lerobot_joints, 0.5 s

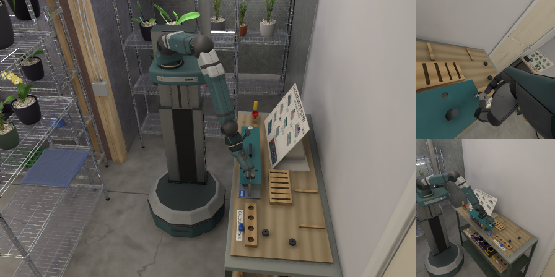R joints -38 66 85 -7 8, 556 412 148, -5 6 -100, 85 53 -1, 10, tips 18 29 107, 18 63 108, 6 44 67. Torso joints 880. Base. Camera 1630 382 1236, -77 -10 -63, -10 99 -3
{"j1.pos": -37.9, "j2.pos": 66.1, "j3.pos": 84.7, "j4.pos": -7.2, "j5.pos": 7.8, "grip.pos": 10, "thumb_x.pos": 17.8, "thumb_y.pos": 28.7, "thumb_z.pos": 107.0, "index_x.pos": 17.7, "index_y.pos": 62.6, "index_z.pos": 108.3, "middle_x.pos": 6.3, "middle_y.pos": 44.2, "middle_z.pos": 67.1, "t1.pos": 880.0, "forward.pos": 0.0, "left.pos": 0.0, "turn_left.pos": 0.0}

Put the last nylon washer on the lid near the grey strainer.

{"j1.pos": -38.7, "j2.pos": 69.2, "j3.pos": 80.1, "j4.pos": -5.7, "j5.pos": 7.9, "grip.pos": 7, "thumb_x.pos": 17.4, "thumb_y.pos": 30.0, "thumb_z.pos": 105.9, "index_x.pos": 18.8, "index_y.pos": 58.9, "index_z.pos": 107.0, "middle_x.pos": 6.3, "middle_y.pos": 44.2, "middle_z.pos": 66.5, "t1.pos": 880.0, "forward.pos": 0.1, "left.pos": 0.0, "turn_left.pos": 0.0}
